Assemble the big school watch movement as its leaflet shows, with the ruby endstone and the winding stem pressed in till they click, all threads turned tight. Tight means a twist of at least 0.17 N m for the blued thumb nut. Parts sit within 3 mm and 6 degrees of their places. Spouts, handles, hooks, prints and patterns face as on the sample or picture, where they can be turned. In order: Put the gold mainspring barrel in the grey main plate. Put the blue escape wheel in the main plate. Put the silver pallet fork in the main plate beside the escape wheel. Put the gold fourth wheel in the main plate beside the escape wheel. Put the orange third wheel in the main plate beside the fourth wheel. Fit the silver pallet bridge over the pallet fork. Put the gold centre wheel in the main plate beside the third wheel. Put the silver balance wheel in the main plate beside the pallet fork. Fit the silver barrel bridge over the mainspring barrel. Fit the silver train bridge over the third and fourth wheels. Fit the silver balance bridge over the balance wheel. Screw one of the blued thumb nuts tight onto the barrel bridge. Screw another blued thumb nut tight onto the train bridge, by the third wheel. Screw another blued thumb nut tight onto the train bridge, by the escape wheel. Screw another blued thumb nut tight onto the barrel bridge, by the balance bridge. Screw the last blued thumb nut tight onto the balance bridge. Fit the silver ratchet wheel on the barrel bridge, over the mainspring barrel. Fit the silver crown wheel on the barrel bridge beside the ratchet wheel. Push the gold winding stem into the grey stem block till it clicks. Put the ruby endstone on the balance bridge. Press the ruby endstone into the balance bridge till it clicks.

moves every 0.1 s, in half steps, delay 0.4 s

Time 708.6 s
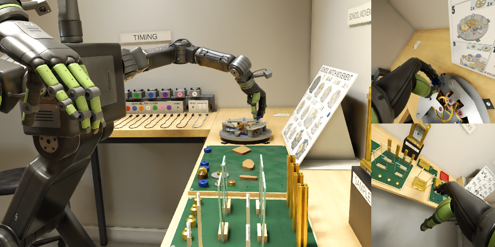C512 R454524366499600500594501465096t515488623i521606624m504606625r487607622l472604602e374525375 L567570582500600501435501424017t514472624i524441626m507440626r490457556l478458551e492506612

hold
L500498500501518498500t503488498m499503499
L500498500501542498500
L498498499500568500500t503488497
L498498499499588502500t502488497m500502499
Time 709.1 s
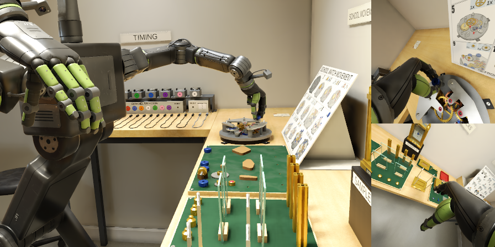C512 R454524366499600500594501465096t515488623i521606624m504606625r487607622l472604602e374525375 L567570582500600501435501424017t514472624i524441625m507440626r490457556l478458551e492506612

L498498499498594499500
L498498499498592499500
L497498497500586500500
L497498497501578498500
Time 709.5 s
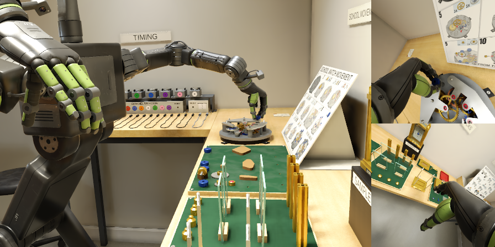C512 R454524366499600500594501465096t515488623i521606624m504606625r487607622l472604602e374525375 L567570582500600502416501446016t515472625i524441626m506440626r490457556l478458551e486509617

L498498499501576498500
L497498500500576500500
L497498500500574500500
L497498500500574500500
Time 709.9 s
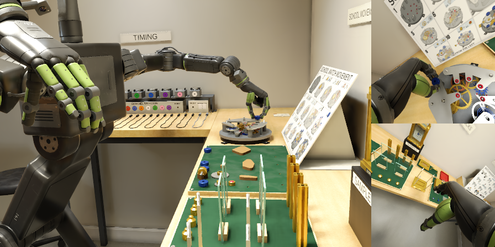C512 R454524366499600500594501465096t515488623i521606624m504606625r487607622l472604602e374525375 L566571582499600501401499511016t515471625i524440626m506440626r490457556l478458551e476514623

L497498500500576500500t500489497i498510497m500503499
L497498500500580500500e552478465
L496498502500582500500
L496498502500584500500
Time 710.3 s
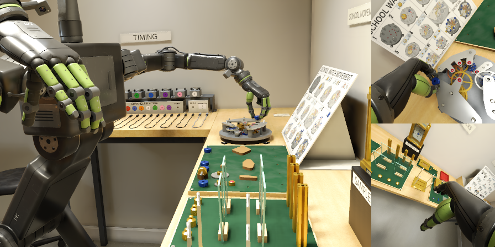C512 R454524366499600500594501465096t515488623i521606624m504606625r487607622l472604602e374525375 L566571582499600501426499567016t516471625i524440626m506440626r490457556l478458551e480513621

L497498503500590500500
L497498503501594498500
L499500502500574500500
L499498502500536500500
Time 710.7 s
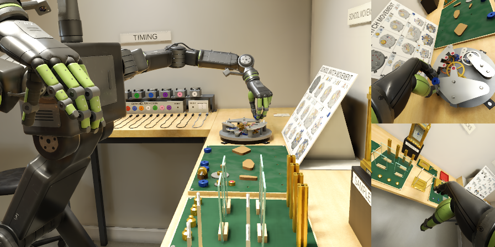C512 R454524366499600500594501465096t515488623i521606624m504606625r487607622l472604602e374525375 L566571581499600501469499595016t515471624i524440626m506439626r490457556l478458551e489510615

hold
L497498503
hold
L499498502502496501500t501495499i499505498m500502499
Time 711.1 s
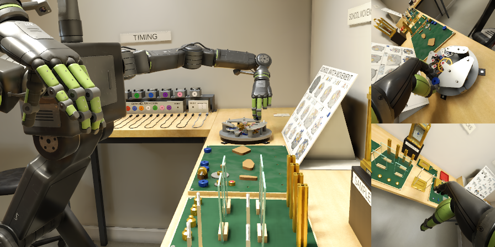C512 R454525366499600500594501465096t515488623i521606624m504606625r487607622l472604602e374525375 L565571581498600500533500594016t515471624i524440626m506439626r490457556l478458551e506511598

L499498502502486501500t501500500i500499500m500501500
L497498503501464498500t500502500i500498500m500498500
L497498503501434498500t500504500i500496500m500496500
L497498503500414500500t500504500i500496500m500496500
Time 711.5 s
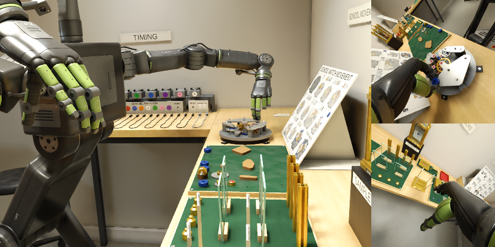C512 R454524366499600500594501465096t515488623i521606624m504606625r487607622l472604602e374525375 L565571581499600500534500594016t515471624i524440626m506439626r490457556l478458551e506511598

L499498502498410499500t500501500
L498498499498416499500t500499500
L498498499498420499500i500497500m500498500r500501502l500501501
L498496499498424499500t500498500i500498499m500499499r500502504l501502504
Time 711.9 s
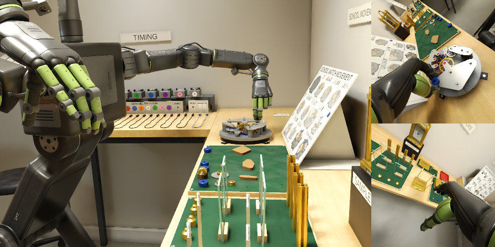C512 R454524366499600500594501465096t515488623i521606624m504606625r487607622l472604602e374525375 L565571582499600502499498600023t515474624i524436626m506436626r490457556l478458551e494511611

L498496499500426500500i500499499l501501503
L498498499500426500500i500501500r500501506l501501505
L498498499498426499500i500501500
L498498499500426500500r500500504l500500503
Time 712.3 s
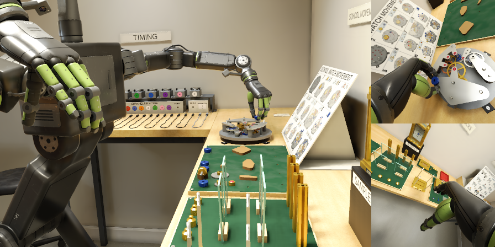C512 R454524366499600500594501465096t515488623i521606624m504606625r487607622l472604602e374525375 L566571582499600501447498585025t515474625i524434626m506434626r490457556l478458551e483512619

L500500500499424502500r500500502l500500502
L502500501500420500500r500500502
L502498501500414500500
Re501500498 L500496500500408500500r500500502l501500501e545480477
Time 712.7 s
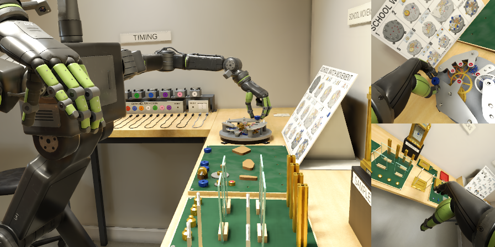C512 R454524366499600500594501465096t515488623i521606624m504606625r487607622l472604602e374525375 L566571582500600501410499544025t515473624i524433626m506433625r490459563l478460556e475514623

L500498500500404500500
L502496501500402500500
L499502502502400501500e575472442
L499500502502398501500
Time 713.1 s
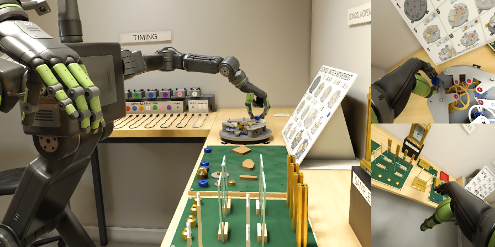C512 R454524366499600500594501465096t515488623i521606624m504606625r487607622l472604602e374525375 L566571582500600501401500486024t515473624i524434625m506433625r490459565l478460558e478514622

L500496503502398501500
L499498502500400503500
L497500500499400502500e555494432
L497500500499400502500
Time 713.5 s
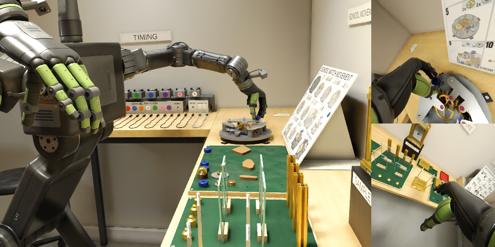C512 R454524366499600500594501465096t515488623i521606624m504606625r487607622l472604602e374525375 L566571582501600500435501424024t515473624i524434625m506433625r490459566l479460559e491508613

L499496502500400500500
L499498502500400500500
L499500502499402502500e532512438
L499500502499406502500e528506437
